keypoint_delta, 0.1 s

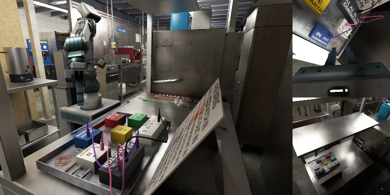R -228 165 526, 19 82 -54, 35 -57 -74, 28. Base. Camera 356, 0 28 96, 100 -1 0

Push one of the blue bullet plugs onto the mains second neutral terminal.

R490509531477497490490499496 B500500500
